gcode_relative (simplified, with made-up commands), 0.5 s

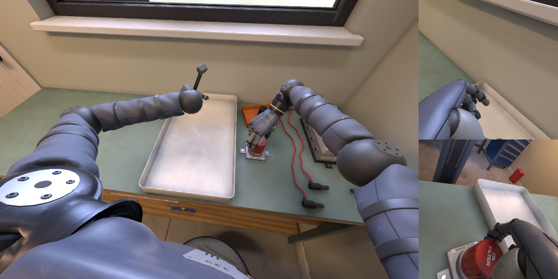R 558 24 75, 1 0 -100, -87 50 -1, 61, tips 15 8 125, 24 84 126, 7 84 126, -10 40 66, -21 39 60. L 620 328 170, 77 -14 -62, -18 -98 0, 40, tips 15 -9 125, 15 -84 125, 6 -44 74, -10 -40 66, -21 -40 59. Base. Head 26 51. Camera 118 34 577, 56 28 -78, 44 -90 0

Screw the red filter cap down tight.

T1 G91 G1 X-0.9 Y0.0 Z-0.1 A-0.1 B0.0 C-9.5 S38.9
T1 M100 (thumb) 0.1 0.2 0.0
T1 M100 (index) 0.0 -7.3 0.0
T1 M100 (middle) 0.0 -2.2 -0.8
T2 G91 G1 X0.0 Y0.0 Z0.0 A0.0 B0.0 C0.0 S39.2
